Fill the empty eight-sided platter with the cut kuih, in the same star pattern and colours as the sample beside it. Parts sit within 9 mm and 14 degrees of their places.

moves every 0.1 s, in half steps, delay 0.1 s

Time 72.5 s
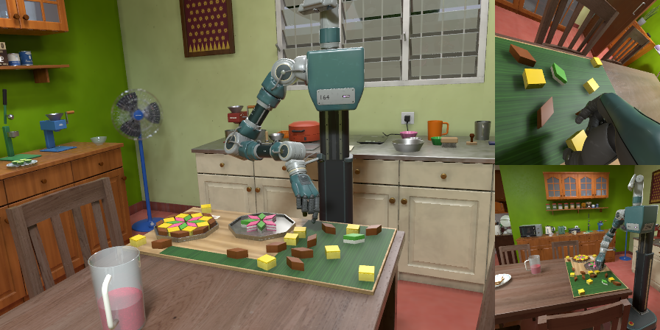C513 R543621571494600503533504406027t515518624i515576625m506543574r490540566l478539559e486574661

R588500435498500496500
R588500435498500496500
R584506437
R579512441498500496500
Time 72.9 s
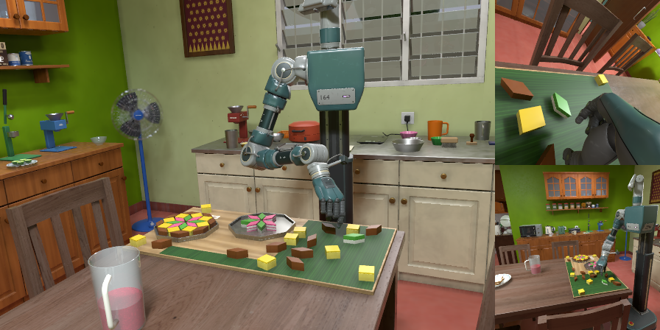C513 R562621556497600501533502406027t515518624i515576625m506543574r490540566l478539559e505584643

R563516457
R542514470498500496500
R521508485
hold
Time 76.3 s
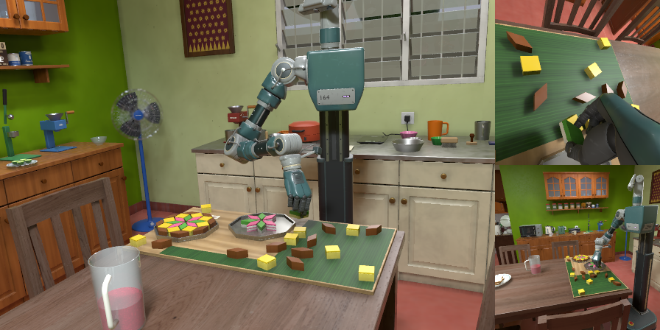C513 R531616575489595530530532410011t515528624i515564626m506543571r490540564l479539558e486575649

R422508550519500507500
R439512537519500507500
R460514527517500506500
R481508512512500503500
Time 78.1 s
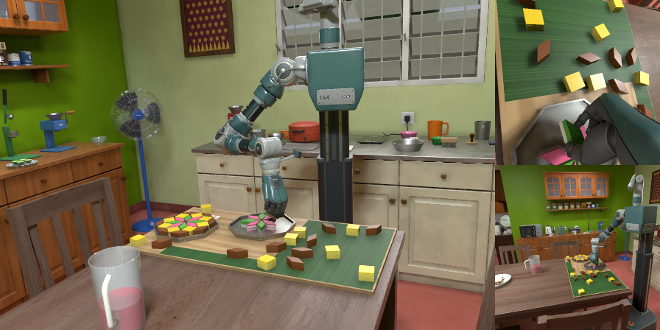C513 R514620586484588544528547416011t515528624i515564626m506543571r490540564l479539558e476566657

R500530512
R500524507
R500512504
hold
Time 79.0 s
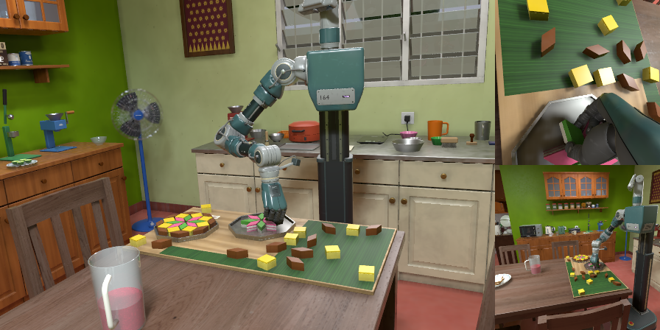C513 R513627588484588544529547416011t515528624i515564626m506543571r490540564l479539558e476567660

Rt500499500i500501500
Rt500498500i500502500
Rt501497500i500503500
Rt501497500i500503500
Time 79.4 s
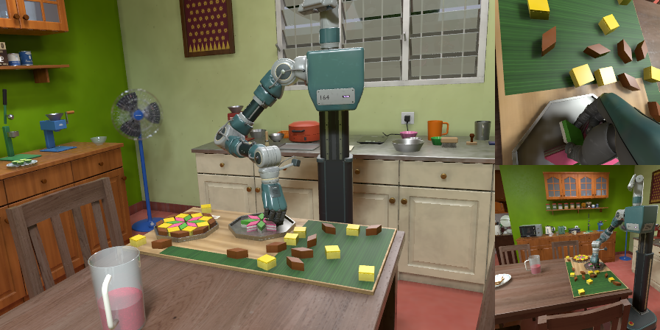C513 R513627588484588544529547416014t515526625i515566626m506543571r490540564l479539558e476567660

Rt500497500i500504500
hold
hold
hold
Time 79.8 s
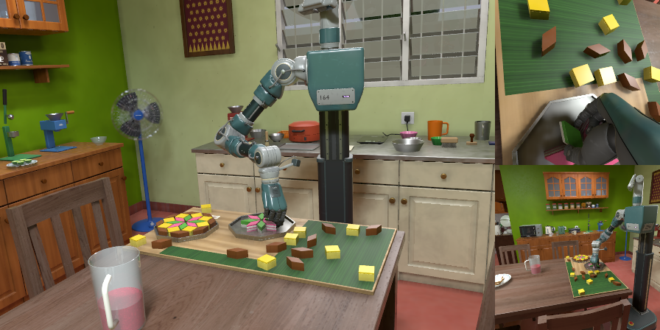C513 R513627588484588544529547416019t515523625i515570626m506543571r490540564l479539558e476567660

R502482501t500496500i500504500m500500501r500500501l500500501
R500466500t500493500i500507500m500500502
R490462496497504501500t500495500m500500502r500500502l500500501
R479470496494508499500m500500502l500500501
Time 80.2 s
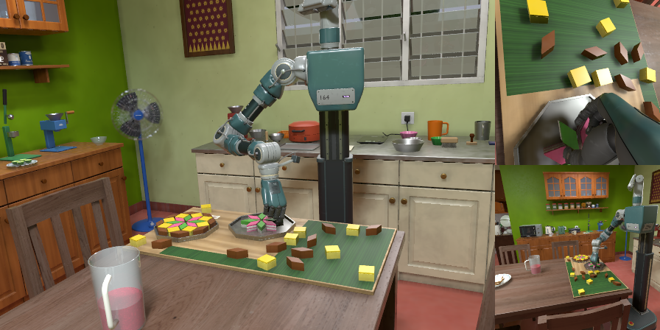C513 R513623588484589544529546416026t515518625i515575626m506543572r490540565l479539558e476566660

R456484491490512496500
R436492486486514496500
R412498478485516498500
R397498473485518498500
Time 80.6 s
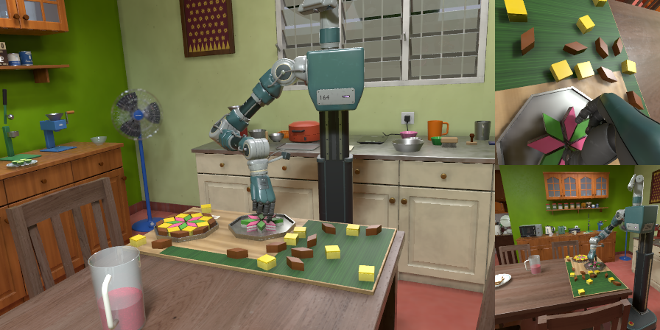C513 R503620585489592538522539411028t515517625i515577626m506543574r490540566l478539559e472561663

R387498469487518499500
R387498469485516498500
R387498469485516498500
R389498470485516498500
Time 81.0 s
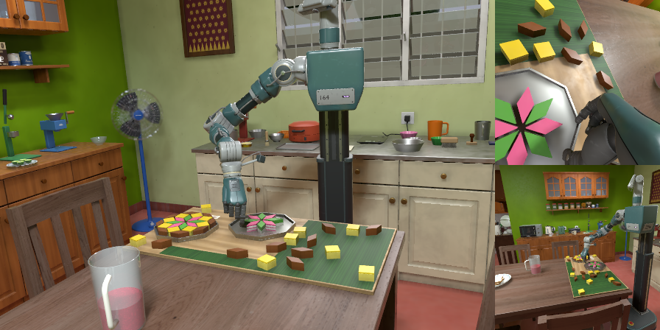C513 R481621579495595530512530405028t515517625i515577626m506543574r490540566l478539559e466554667

R387498469486516500500
R389498470486516500500
R389498470486516500500
R389498470485516502500
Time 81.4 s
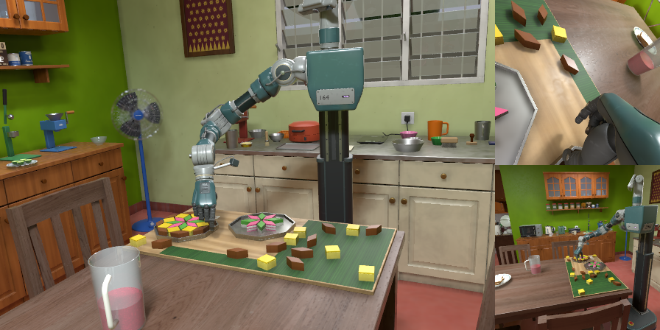C513 R455621572500598520500520402028t515517625i515577626m506543574r490540566l478539559e464551665

R389498470485518502500
R390500471485518502500
R394506474485516502500
R402512476486516503500
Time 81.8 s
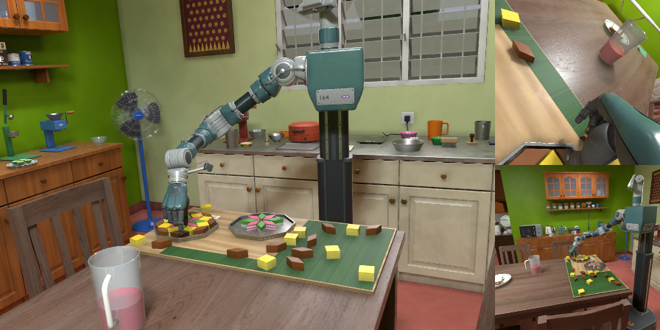C513 R432621565501600510489510401028t515517625i515577626m506543574r490540566l478539559e464553659

R425514481486516503500
R449512487486516503500
R477508495491510504500
hold
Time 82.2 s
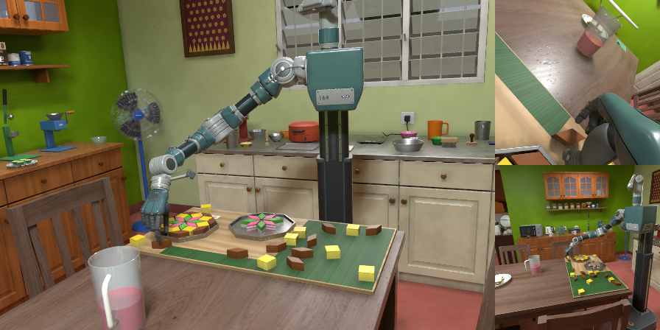C513 R421624562500600502479502402028t515517625i515577626m506543574r490540566l478539559e466555654

hold
hold
hold
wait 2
R503496502
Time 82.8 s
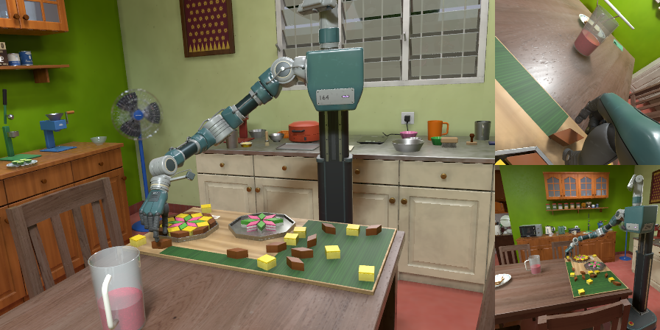C513 R420624562499600501479501402028t515517625i515577626m506543574r490540566l478539559e466555653

hold
R502496501
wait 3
R502512501t500506500i500493500
R500526500498502499500
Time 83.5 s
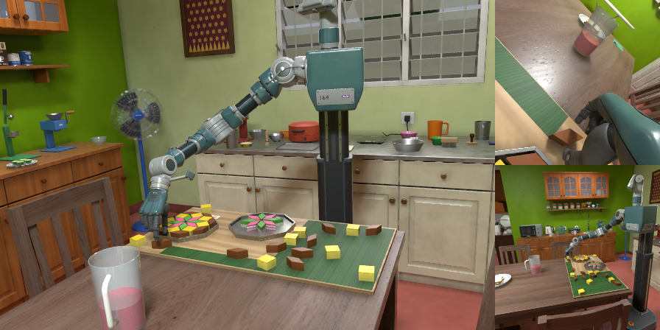C513 R420624562499600501479501402028t515517625i515577626m506543574r490540566l478539559e466555653

R500532500t500506500i500493500
R499524502t500505500i500492499
R503514502t500504500i500492500
Rt500505500i500493500
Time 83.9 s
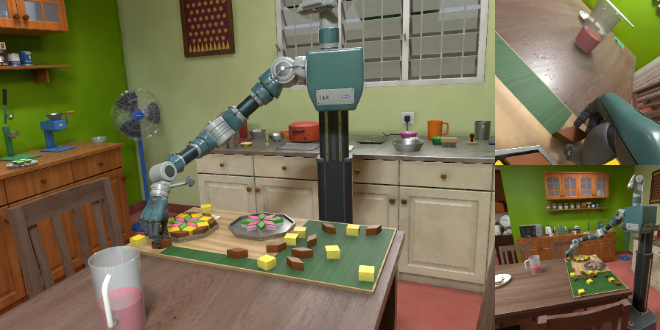C513 R420630562500600501478501402015t515525625i515567626m506543574r490540566l478539559e468558651

Rt500505500i500494500
Rt500502499i500496499
Rm500500499r500500499l501500499
Rm500500498r500501498
R502496501
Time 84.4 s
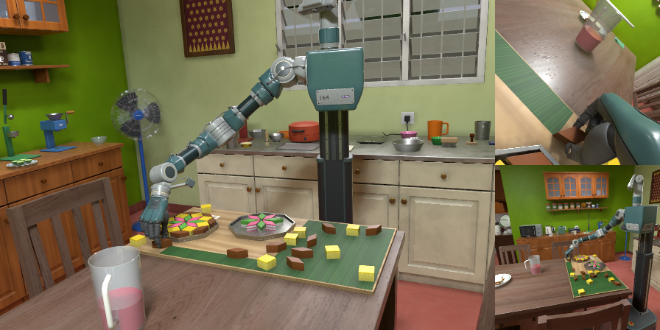C513 R420630562500600501478501402013t515526624i515563626m506543574r490540566l479539559e468558651

R502492501
R502486501
R505478503
R512466507502496501500
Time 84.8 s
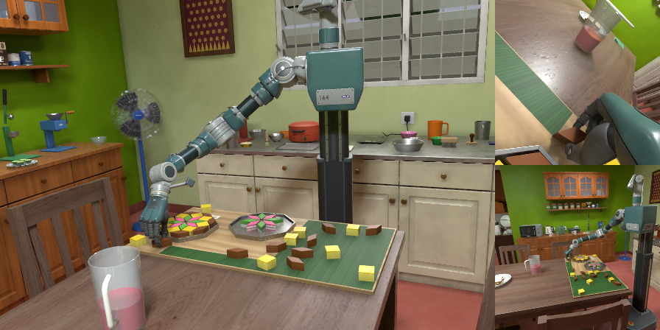C513 R420629562500600501478500402013t515525624i515562626m507543572r490541564l479539558e468558651

R522458514504490500500
R539454524504486500500
R556456535506484499500
R575466549507482500500
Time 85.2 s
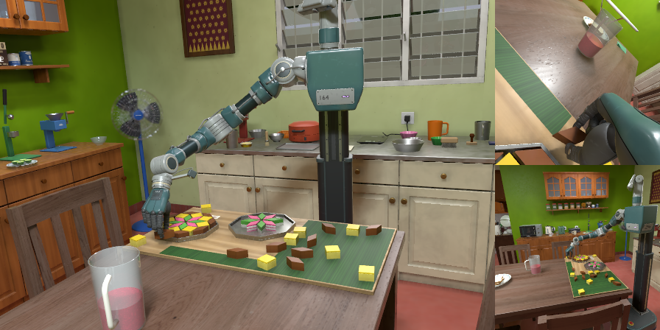C513 R423622564499600503483502401012t515526624i515562626m507543572r490541564l479539558e465554657

R589476558508480498500
R597488563508480498500
R597494563507482497500
R597498563507482500500
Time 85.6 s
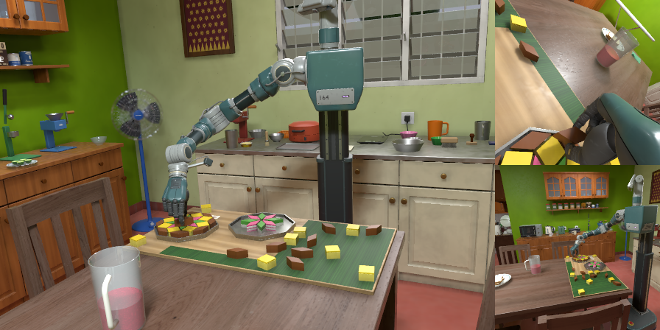C513 R442617576499600508497508400012t515526624i515562626m507543572r490541564l479539558e462545675

R596498562507482500500
R596498562507482500500
R596500562507482500500
R597500563507482500500
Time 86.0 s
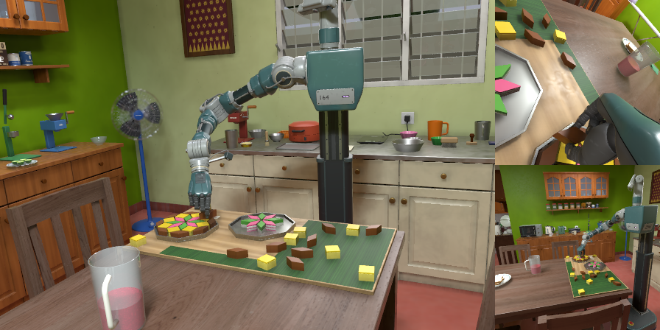C513 R460617589498599512510512401012t515526624i515562626m507543572r490541564l479539558e462537685

R597500561507482500500
R593504558509482501500
R586508554509482501500
R567512544508482503500
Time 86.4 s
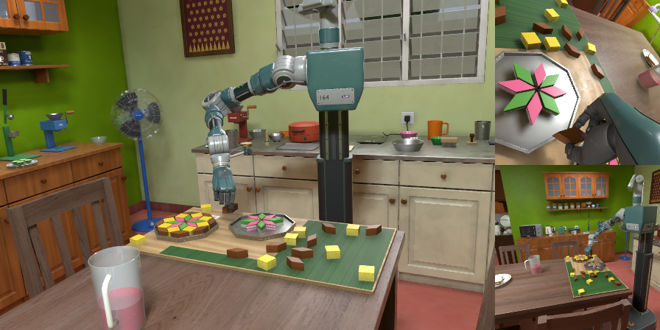C513 R479617601495598517522518404012t515526624i515562626m507543572r490541564l479539558e465535692

R547512530506482501500
R524510515504488500500
R510504504
hold
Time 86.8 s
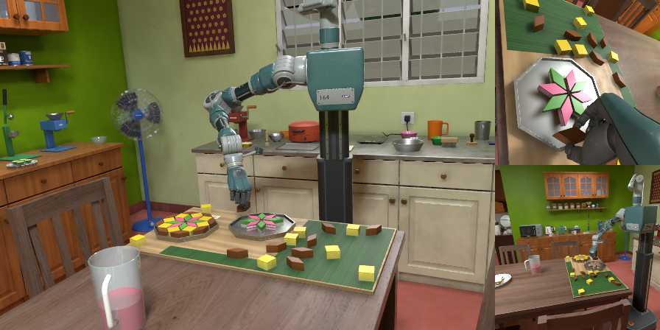C513 R487620606492598520531521407012t515526624i515562626m507543572r490541564l479539558e465535692

hold
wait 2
R501500498
hold
hold
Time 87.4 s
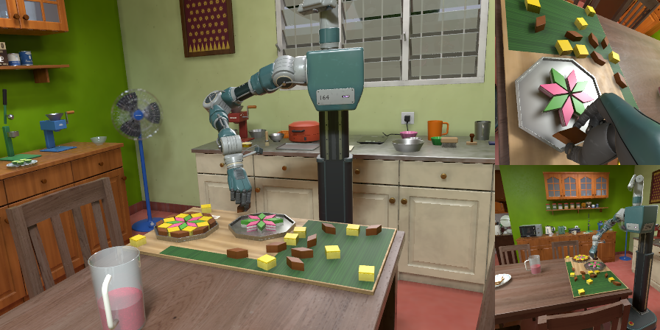C513 R487620606493598520531521407012t515526624i515562626m507543572r490541564l479539558e465535692

hold
R501508498
R499516497
R500528500
R501534503
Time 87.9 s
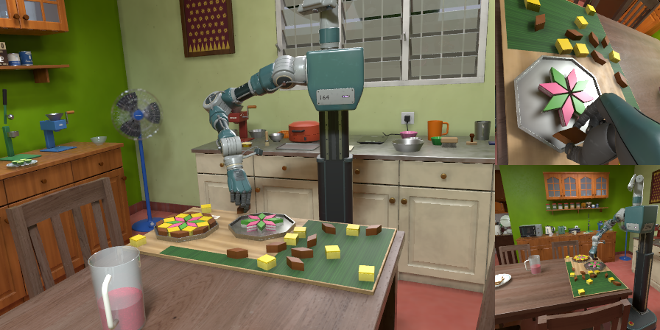C513 R486621606493598520531521407012t515526624i515562626m507543572r490541564l479539558e465536691

R501534506
R501526503
hold
hold
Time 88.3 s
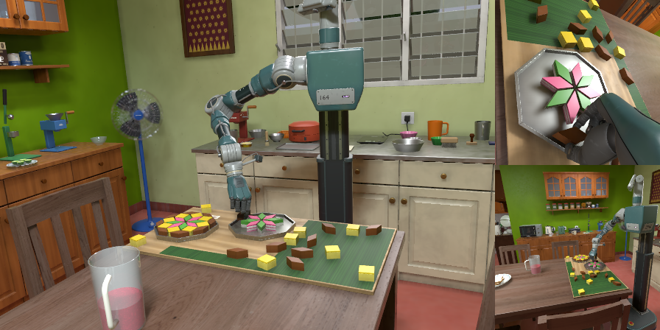C513 R486627607493598520531521407012t515526624i515562626m507543572r490541564l479539558e467539691

hold
R502500501
hold
Rt500501500i500499500
R503502499t500499500i500499500
Ri500501500
